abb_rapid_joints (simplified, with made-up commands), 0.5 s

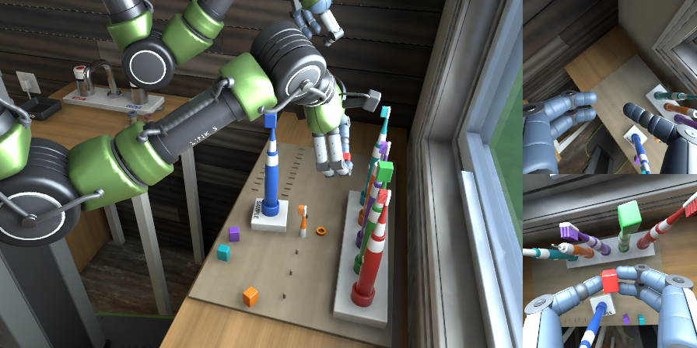R joints -23 7 110 24 -72 124, 558 8 239, 38 0 -92, -26 -96 -11, 13, tips 0 -15 129, 12 15 130, -12 16 130. L joints 10 10 130 21 -105 116, 528 303 348, 27 35 -90, 57 -81 -15, 33, tips 0 25 129, 12 -25 130, -12 -25 131. Torso joints 763. Base. Camera 446 -545 623, -4 80 -60, 100 5 1
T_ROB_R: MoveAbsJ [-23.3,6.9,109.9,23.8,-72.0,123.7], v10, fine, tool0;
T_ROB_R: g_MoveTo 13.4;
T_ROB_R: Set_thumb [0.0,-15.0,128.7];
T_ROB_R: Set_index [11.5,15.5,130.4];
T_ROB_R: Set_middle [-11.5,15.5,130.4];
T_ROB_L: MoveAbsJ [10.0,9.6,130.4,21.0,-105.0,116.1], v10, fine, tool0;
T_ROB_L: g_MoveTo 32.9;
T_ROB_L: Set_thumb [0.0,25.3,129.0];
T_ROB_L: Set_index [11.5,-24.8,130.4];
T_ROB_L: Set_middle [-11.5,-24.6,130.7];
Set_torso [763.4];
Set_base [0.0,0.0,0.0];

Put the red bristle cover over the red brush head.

T_ROB_R: MoveAbsJ [-8.9,7.6,118.8,35.4,-79.4,113.8], v300, fine, tool0;
T_ROB_R: g_MoveTo 0.0;
T_ROB_R: Set_thumb [0.0,-10.7,127.0];
T_ROB_R: Set_index [11.5,11.6,128.7];
T_ROB_R: Set_middle [-11.5,10.7,128.4];
T_ROB_L: g_MoveTo 33.2;
T_ROB_L: Set_thumb [0.0,24.9,128.6];
T_ROB_L: Set_index [11.5,-25.3,130.6];
T_ROB_L: Set_middle [-11.5,-24.9,130.9];
Set_base [0.1,0.0,0.0];
